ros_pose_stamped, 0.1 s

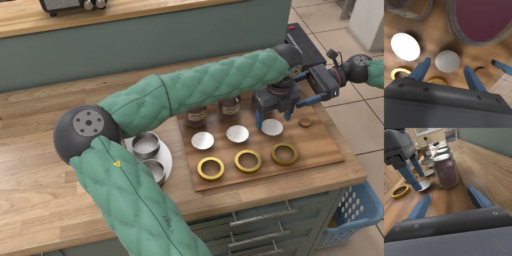R 818 -55 46, -3 97 -25, 100 3 0, 90. L 719 45 52, 0 1 -100, 16 -99 -1, 81. Camera 81 365 811, 65 -9 -75, -18 -98 -5
right_pose: {position: {x: 0.8175, y: -0.0550, z: 0.0465}, orientation: {x: -0.552, y: -0.567, z: -0.426, w: 0.438}}
right_gripper: {position: 0.0895}
left_pose: {position: {x: 0.7190, y: 0.0448, z: 0.0517}, orientation: {x: -0.997, y: -0.080, z: 0.001, w: 0.003}}
left_gripper: {position: 0.0806}

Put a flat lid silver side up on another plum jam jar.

right_pose: {position: {x: 0.8175, y: -0.0553, z: 0.0465}, orientation: {x: -0.552, y: -0.567, z: -0.426, w: 0.438}}
left_pose: {position: {x: 0.7181, y: 0.0463, z: 0.0381}, orientation: {x: -0.997, y: -0.080, z: 0.001, w: 0.003}}
left_gripper: {position: 0.0762}
